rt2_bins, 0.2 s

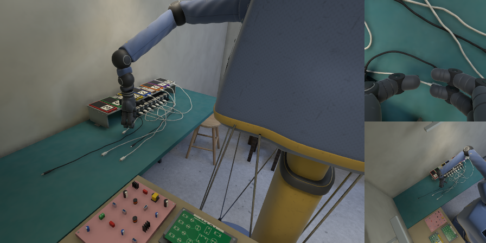R 689 -38 47, 3 -7 -100, -41 91 -7, 16, tips 0 -20 158, 15 18 160, -15 19 159. Base. Camera -7 686 629, 40 -77 -49, -87 -49 5

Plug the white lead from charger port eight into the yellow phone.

0 126 133 130 131 129 174 224 128 127 129 128 128 128 128 128 128 128 128 128
